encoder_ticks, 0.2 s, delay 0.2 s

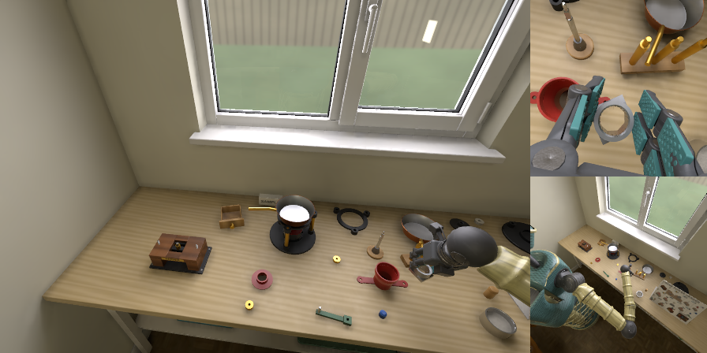R joints 131 115 42 135 50 79 55, 479 -574 141, 40 -21 -89, -46 -89 0, 45. Torso joints 771. Base. Camera 136 -18 785, 79 -14 -59, -18 -98 0
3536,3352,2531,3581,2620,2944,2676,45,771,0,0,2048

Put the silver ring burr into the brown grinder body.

3598,3168,2484,3531,2717,2897,2713,37,771,0,0,2048
